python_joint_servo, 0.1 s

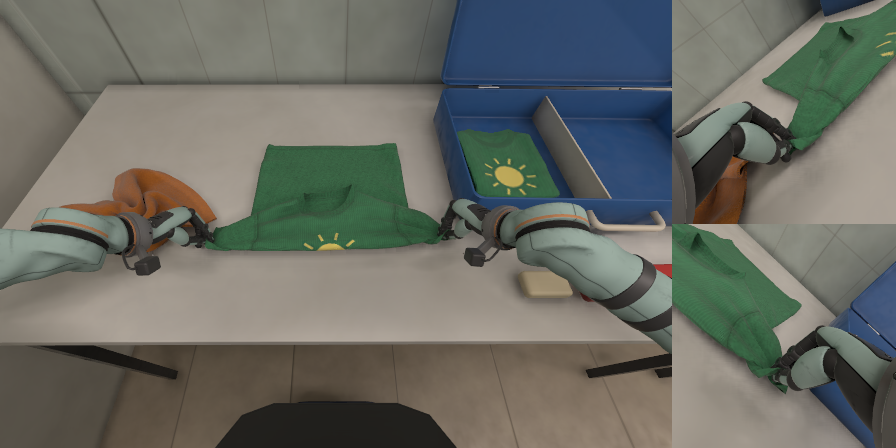R joints 27 59 -25 128 57 -75 71, 477 -205 23, 7 19 -98, 98 17 10, 0, tips 11 36 104, 18 39 104, 3 39 106. L joints 46 88 -57 127 53 -37 75, 459 245 23, 0 -26 -96, -97 24 -7, 0, tips 12 -45 100, 20 -48 107, 4 -33 99. Torso joints 174. Base. Head 0 44. Camera 184 0 497, 55 0 -83, 0 -100 0
right.servo_j([0.465, 1.022, -0.441, 2.228, 0.996, -1.312, 1.237])
right.gripper.move(0.000)
right.move_thumb(0.011, 0.036, 0.104)
right.move_index(0.018, 0.039, 0.104)
right.move_middle(0.003, 0.039, 0.106)
left.servo_j([0.795, 1.532, -0.995, 2.220, 0.929, -0.651, 1.300])
left.gripper.move(0.000)
left.move_thumb(0.012, -0.045, 0.100)
left.move_index(0.020, -0.048, 0.107)
left.move_middle(0.004, -0.033, 0.099)
torso.move(0.174)
base.move(0.000, 0.000, 0.000)
head.move(-0.002, 0.769)

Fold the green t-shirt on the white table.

right.move_thumb(0.017, 0.063, 0.089)
right.move_index(0.015, 0.020, 0.094)
right.move_middle(0.004, 0.028, 0.099)
left.servo_j([0.796, 1.530, -0.996, 2.216, 0.929, -0.650, 1.297])
left.move_thumb(0.016, -0.062, 0.090)
left.move_index(0.016, -0.024, 0.095)
left.move_middle(0.004, -0.035, 0.101)
